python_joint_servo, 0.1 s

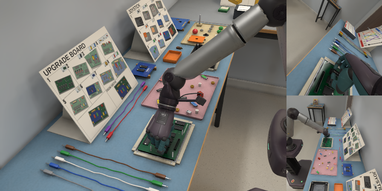R joints -11 31 7 100 46 46 -102, 480 240 18, 0 0 -100, 5 100 0, 5, tips 18 32 107, 19 59 108, 6 45 63, -10 43 56, -22 41 51. Torso joints 596. Base. Camera 276 859 693, 33 -75 -57, -92 -39 -3
arm.servo_j([-0.195, 0.537, 0.115, 1.739, 0.802, 0.807, -1.787])
arm.gripper.move(0.005)
arm.move_thumb(0.018, 0.032, 0.107)
arm.move_index(0.019, 0.059, 0.108)
arm.move_middle(0.006, 0.045, 0.063)
arm.move_ring(-0.010, 0.043, 0.056)
arm.move_little(-0.022, 0.041, 0.051)
torso.move(0.596)
base.move(0.000, 0.000, 0.000)

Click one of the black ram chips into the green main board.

arm.servo_j([-0.194, 0.535, 0.119, 1.753, 0.814, 0.787, -1.796])
arm.gripper.move(0.000)
arm.move_thumb(0.018, 0.036, 0.105)
arm.move_index(0.020, 0.053, 0.104)
arm.move_little(-0.021, 0.041, 0.051)
base.move(0.000, 0.000, -0.001)
